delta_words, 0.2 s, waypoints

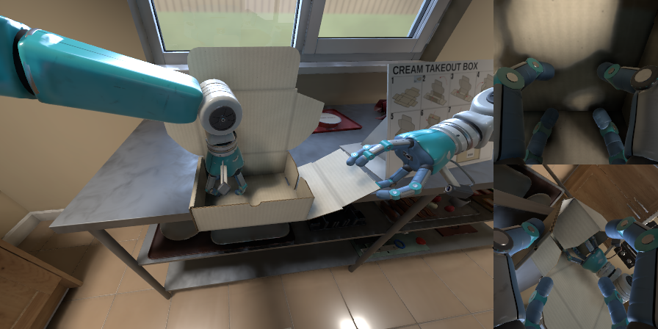R 237 222 239, -83 56 -9, -55 -83 -6, 78, tips 0 -47 123, 45 0 123, 0 45 123, -45 0 123. L -51 307 302, -2 99 16, -63 12 -77, 58, tips 0 36 123, 36 0 123, 0 -36 123, -36 0 123. Base. Head -7 39. Camera 326, 0 63 78, 100 0 0

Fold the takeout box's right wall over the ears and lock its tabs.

R left 22 up 36 near 1 tipnear 1 tipleft 4 close 1t500501500i500500500m500500500r500500500 L left 1 down 12 near 1 tipaway 1 open 7t500507501i516500502m500500500r500500500 B500500500
